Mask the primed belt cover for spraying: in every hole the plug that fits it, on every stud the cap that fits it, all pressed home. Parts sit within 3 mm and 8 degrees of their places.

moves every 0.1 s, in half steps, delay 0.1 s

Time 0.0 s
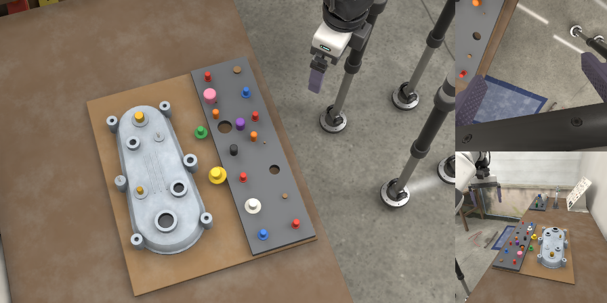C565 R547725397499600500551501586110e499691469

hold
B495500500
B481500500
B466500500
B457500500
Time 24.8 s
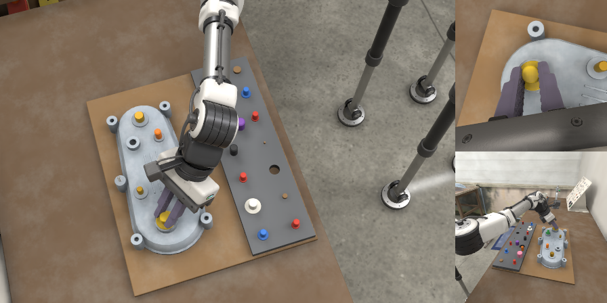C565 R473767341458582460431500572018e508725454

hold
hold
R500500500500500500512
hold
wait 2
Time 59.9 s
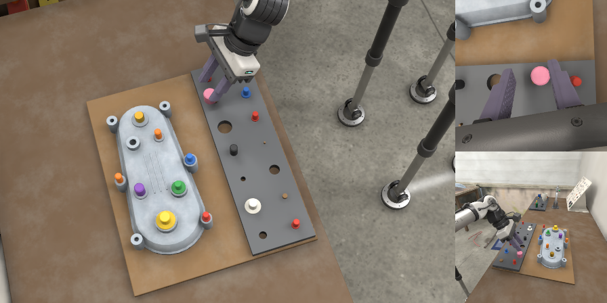C565 R495765410454586477456500590039e524723513

R516512518
hold
hold
hold
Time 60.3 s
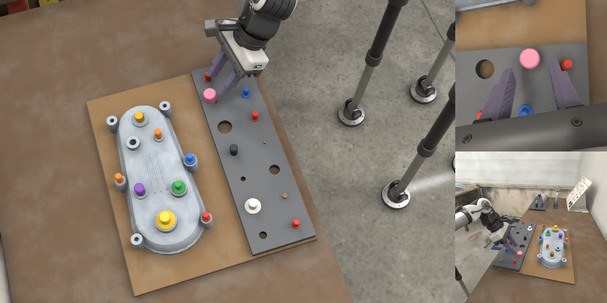C565 R497766413455586478456500590039e526724515

R489508493
R479520488
R475532487
R480534490
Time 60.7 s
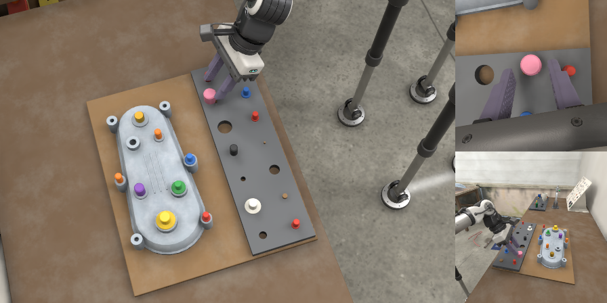C565 R494770411455587478456500590039e525726514

R487528494
R494520496
R497510499
hold
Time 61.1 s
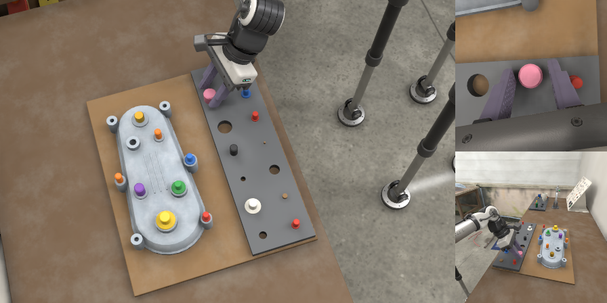C565 R492774410455587478456500590039e524729513

hold
R500500500501500502480
hold
R500500500500500500500
hold
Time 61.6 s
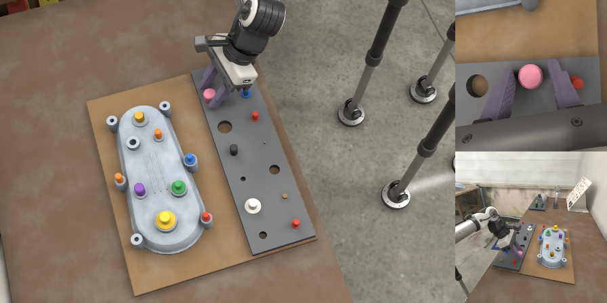C565 R492774410454586478456500590035e524728513

hold
hold
hold
hold
R500488500
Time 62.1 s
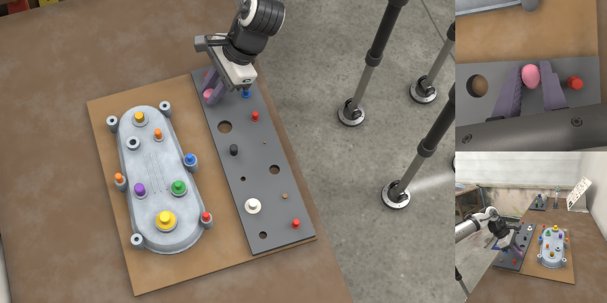C565 R492774410455586478456500590022e524729513

R499474498
R491454497
R479442492
R454444482e486462475
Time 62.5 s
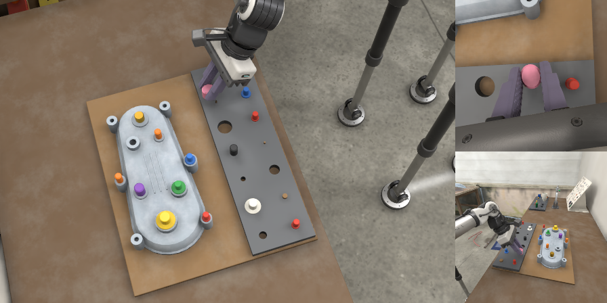C565 R490766409455586478456500590021e523724512

R432456472500502500500
R417472464
R415484465
R420494468
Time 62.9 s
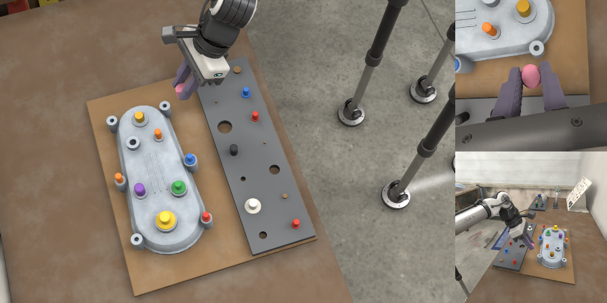C565 R474760403455587479457500590022e518720503

R430500473498502501500
R449504479
R467504488
R485502492
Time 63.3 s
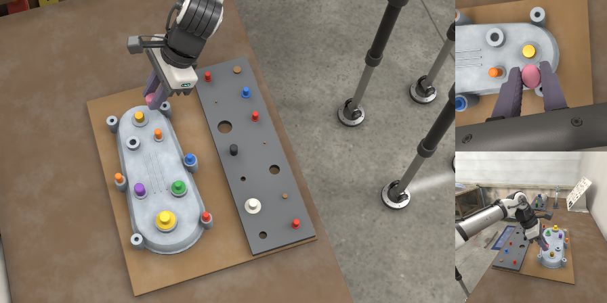C565 R463760399455587479458500591022e515721497

hold
R500500500501500502500
hold
R497500499
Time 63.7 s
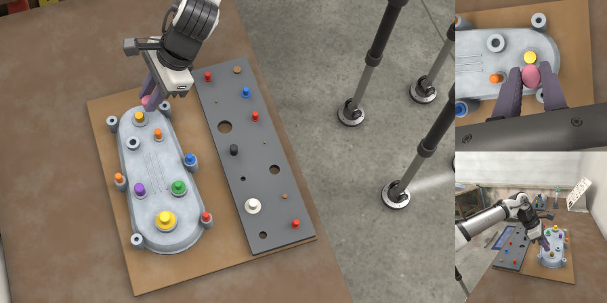C565 R463760399454586479458500591022e515721497

R487502494
R477506489
R472512486e494498483
R475516487500498500490
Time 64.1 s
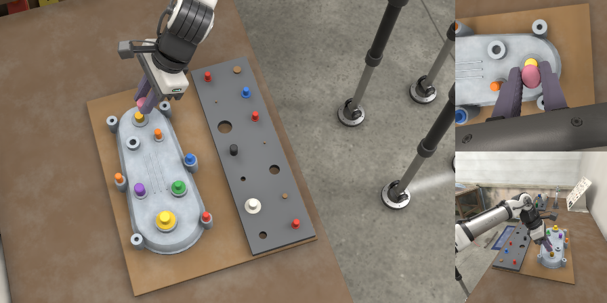C565 R459762397454586479458500591021e514721494

R483516493500500500490
R492514496498500501490
R497518499
R500520500
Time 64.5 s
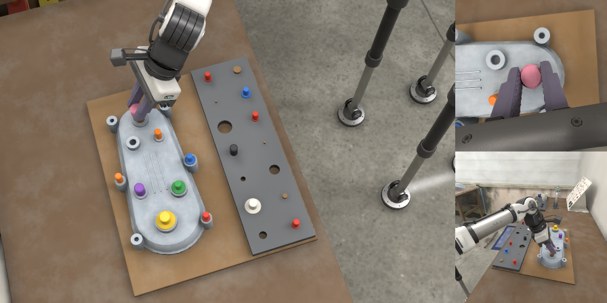C565 R457765396454586478458500591023e514723493

R500522500
R498530501502500499500
R496526501
R496520501502500499500
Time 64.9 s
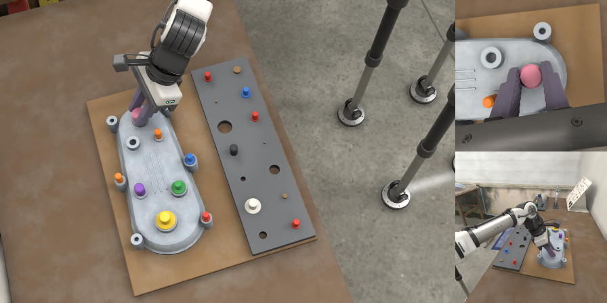C565 R457769396454586478457500590024e514725493

R496526501503500497500
R496534501503500495500
R496536501
R496532501
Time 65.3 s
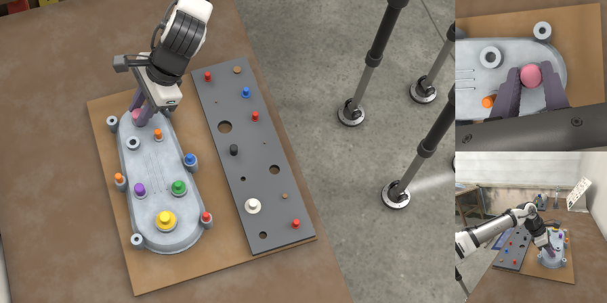C565 R457769396454586478457500590025e514726493

R496516501501502497500
R496502501500502500500
R496500501
hold
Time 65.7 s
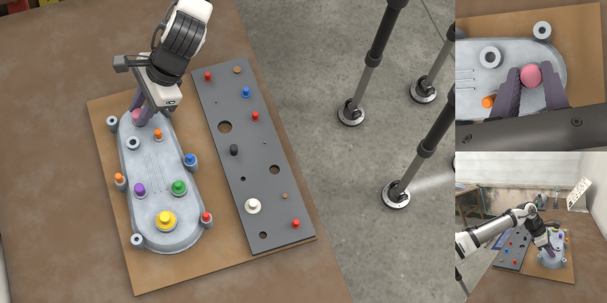C565 R457769396454586479458500591025e514725493

R496498501
hold
R500500500500500500500
hold
hold
hold
R500500500500500500511
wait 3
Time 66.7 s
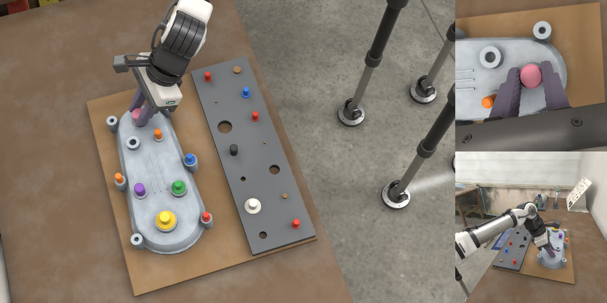C565 R457769396454586479458500591035e514725493

hold
R501488502
R501474504
R518464517
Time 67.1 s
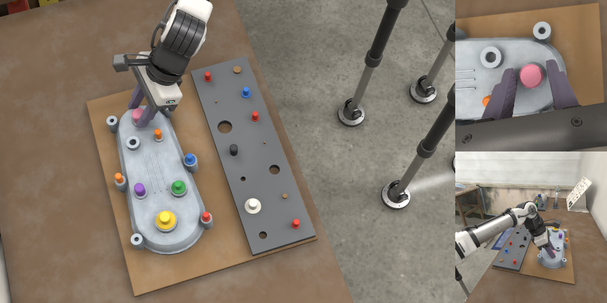C565 R457767396454586479458500591036e514724493

R542466532500502500497
R564476548
R575488555500504500500e530492564
R579500560501506497500e533490561
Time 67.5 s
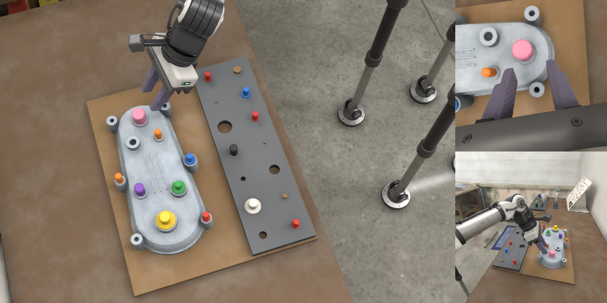C565 R468761404453586479459500591033e518722503

R581506562501508497494
R581514562501508497500
R581514562501508497500
R573520556
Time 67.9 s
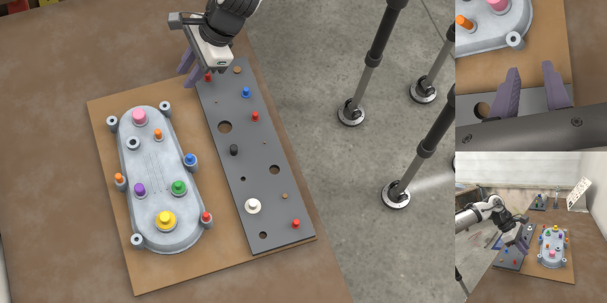C565 R485762416453586482464500593027e526723515

R564522548501504497500
R547522535
R531518523
R515512512
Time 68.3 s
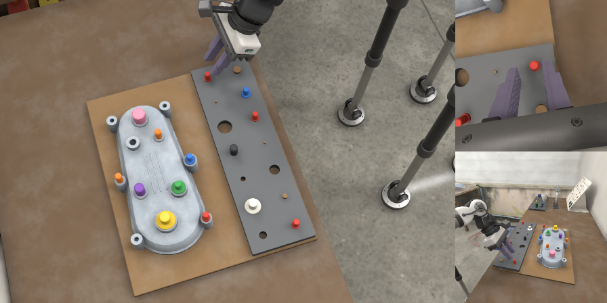C565 R495766424453587483466500594027e532725523

hold
hold
hold
R488510496e494496494
R476520491
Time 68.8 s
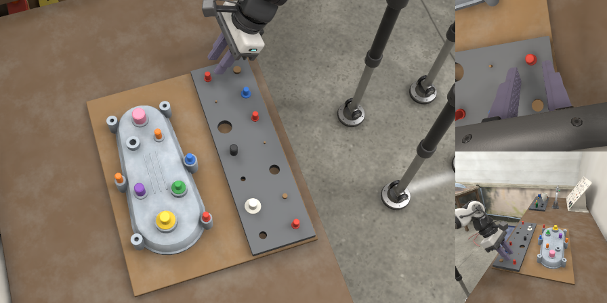C565 R496767424453587483466500594027e532725523

R475532489
R481538494
R486528496
R492518496
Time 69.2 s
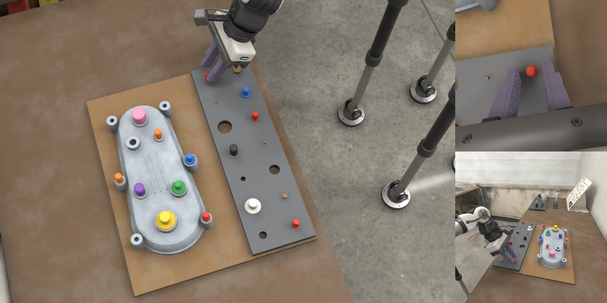C565 R491773423454587483466500594027e531728522

R497510499
hold
hold
R500498500500500500474
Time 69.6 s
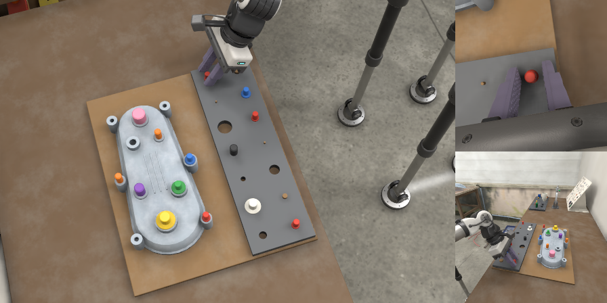C565 R491775422454587483465500594027e531729522

R500500500
hold
hold
hold
hold
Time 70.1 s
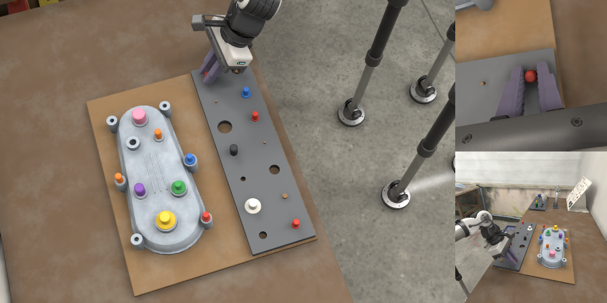C565 R491775422454587483466500594011e531729522

hold
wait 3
R499488498
R499472498
R493452492
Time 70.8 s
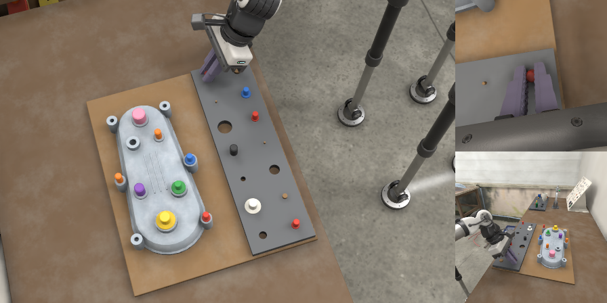C565 R490773422454587483466500594010e531728521

R484440482500498500500
R464448461500494500500
R448464444500490500500
R443484437500490500500
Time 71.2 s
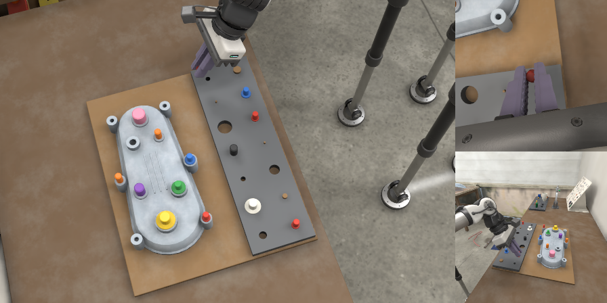C565 R484763416455587482462500593010e525723515

R448496444
R461502458499496503500
R474504473
R487502487
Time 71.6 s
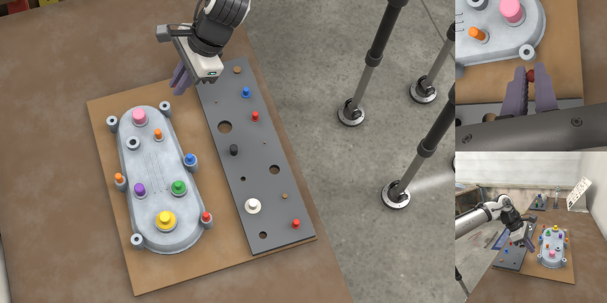C565 R475763407455587480459500591010e520723506

hold
hold
hold
R488502496e497492492
R477506489499500498500
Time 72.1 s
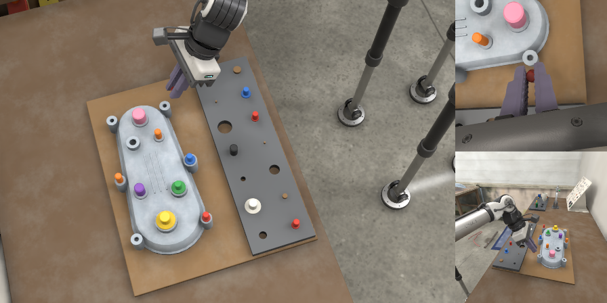C565 R474763406455587480459500591010e519722505

R470510485
R474512485
R484516490
R492516496
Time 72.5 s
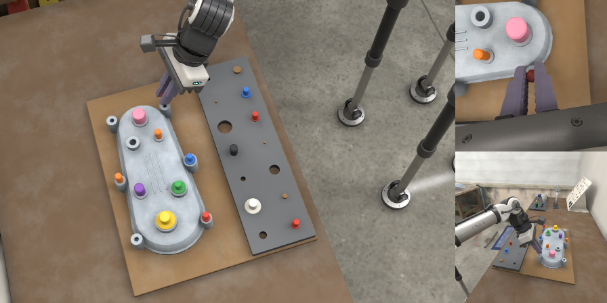C565 R469766403455587480459500591010e518723502

R497516499
R500518500
R500522500
R498530501501500497500
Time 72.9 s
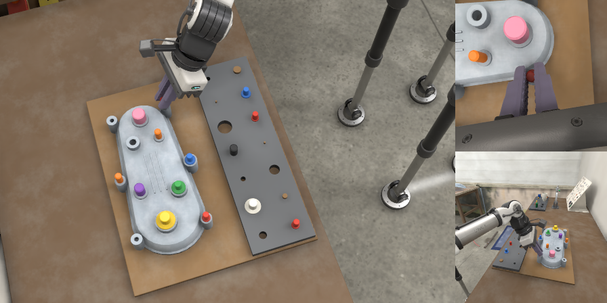C565 R469768403455587480459500591010e518725502

R496538499503500495500
R498542501504500492500
R498544501
R496538501503500495500
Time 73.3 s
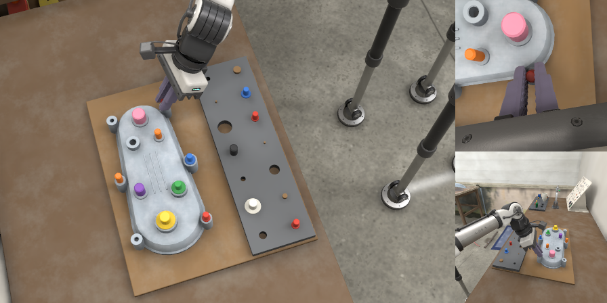C565 R469770403456587479459501591010e517726502

R496522501501500497500
R498504501500500500500
R498500501
hold
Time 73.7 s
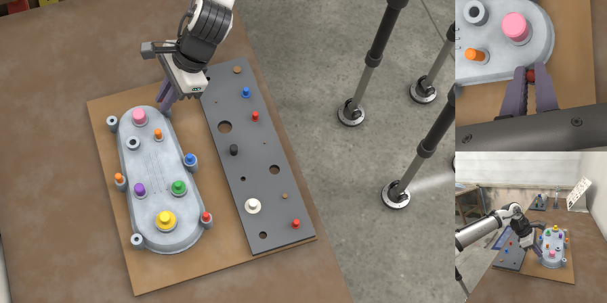C565 R469770403456587479458501591011e518726502

hold
R498500501500500500512
hold
hold
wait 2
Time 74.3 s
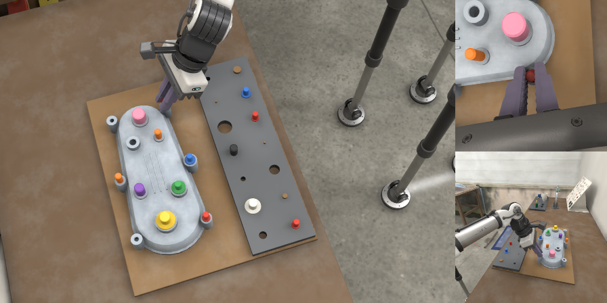C565 R469770403456587479458501591017e518726502

hold
R502490499
R504476499
R521466499
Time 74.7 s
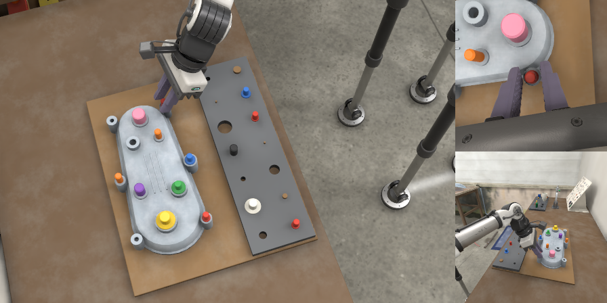C565 R469768403456587479458501591023e518725502

R548468499
R575474498
R594484496501498502500
R604496495501496502503e504488507
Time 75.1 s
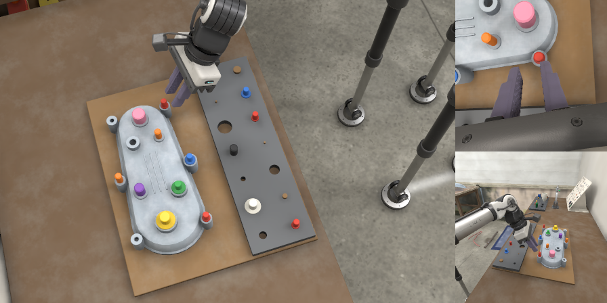C565 R480762403455587479458501591023e519722504

R608502496e503486501
R606508496500496500500
R606512496500494500500
R600514496
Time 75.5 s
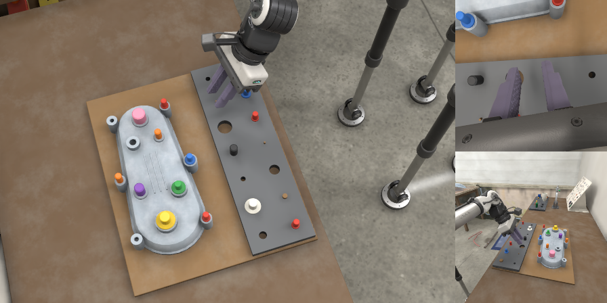C565 R501762402455586477456500590026e519721504

R589516496502496499500
R568518496
R546518499
R525512500
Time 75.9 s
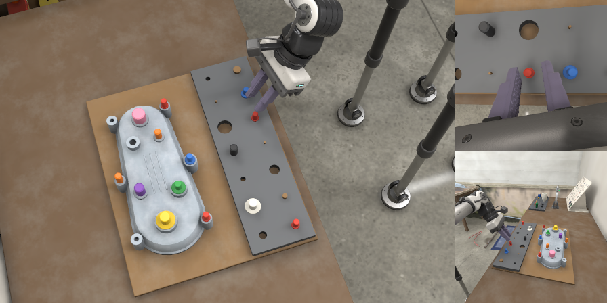C565 R518765401455586477454500589026e517721500

R511506501
hold
hold
hold
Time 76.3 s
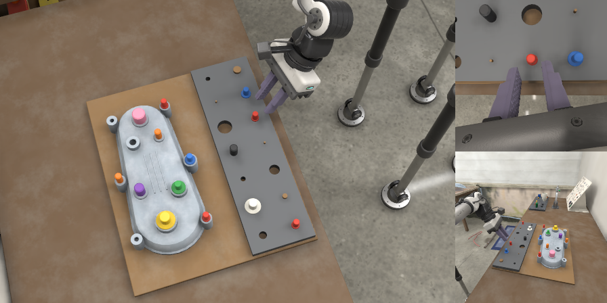C565 R520766401455586477454500589026e517721499

R487510494e498498501
R477522489
R475532489
R480538492
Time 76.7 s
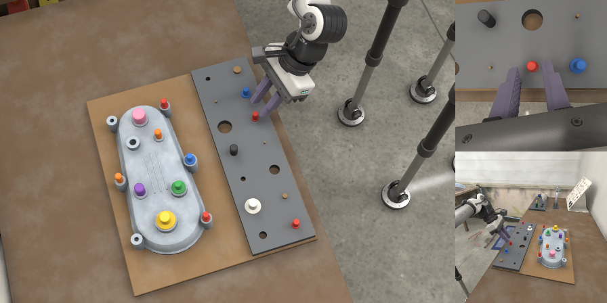C565 R517770399455586477454500589026e516722499

R487530494
R494520496
R497510499
hold
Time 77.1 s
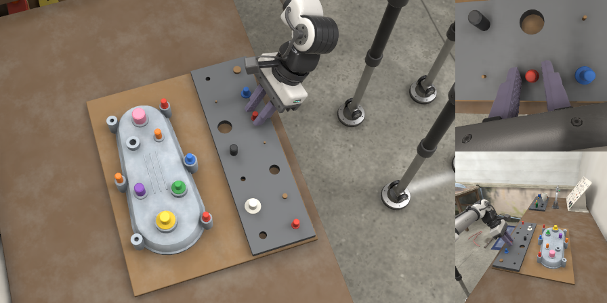C565 R515775398455586477454500589026e516725498

hold
R500498500500500500475
hold
R500500500
hold
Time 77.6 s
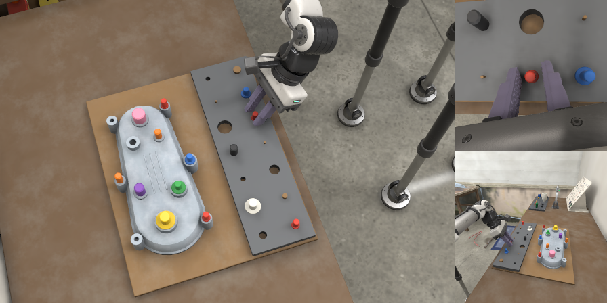C565 R515775398455586477454500589015e516725499

hold
hold
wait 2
R500486500
R497470499
